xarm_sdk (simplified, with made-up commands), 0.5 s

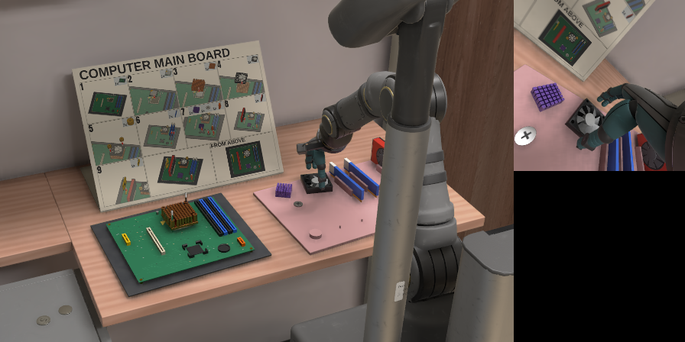R 537 -47 907, 0 0 -100, 98 -21 0, 71, tips 12 -2 105, 20 81 105, 5 81 105. Base. Camera -779 674 1831, 78 -34 -52, -40 -92 1
arm.set_servo_cartesian([536.7, -47.5, 906.8, -179.8, 0.1, 78.1])
arm.set_gripper_position(751)
arm.move_thumb(12.4, -2.3, 104.5)
arm.move_index(19.6, 81.5, 105.2)
arm.move_middle(5.4, 81.5, 105.3)
base.move(0.0, 0.0, 0.0)

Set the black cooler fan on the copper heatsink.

arm.set_servo_cartesian([537.3, -47.7, 890.4, -179.6, -0.3, 77.6])
arm.set_gripper_position(755)
arm.move_thumb(12.4, -2.6, 104.5)
arm.move_index(19.5, 81.9, 105.1)
arm.move_middle(5.4, 80.9, 105.3)
base.move(0.0, 0.1, 0.0)
